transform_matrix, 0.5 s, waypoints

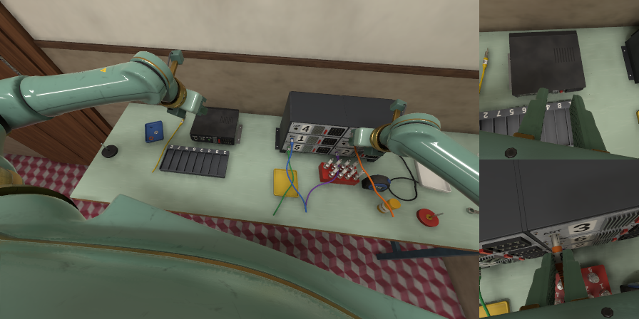R 563 -213 965, 55 12 -82, 22 -98 0, 11. L 454 276 1045, 56 -6 -83, -11 -99 0, 27. Base. Camera 106 23 1432, 49 17 -86, 33 -94 0
right matrix: 0.805 0.216 0.553 0.563 0.177 -0.977 0.123 -0.213 0.567 -0.002 -0.824 0.965; gripper: 0.011
left matrix: 0.824 -0.105 0.557 0.454 -0.086 -0.994 -0.061 0.276 0.561 0.002 -0.828 1.045; gripper: 0.027
base: 0.000 0.000 0.000

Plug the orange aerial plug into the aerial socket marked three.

right matrix: 0.805 0.214 0.554 0.577 0.171 -0.977 0.128 -0.210 0.568 -0.009 -0.823 0.964; gripper: 0.000
left matrix: 0.824 -0.105 0.557 0.455 -0.086 -0.994 -0.061 0.276 0.560 0.002 -0.828 1.044
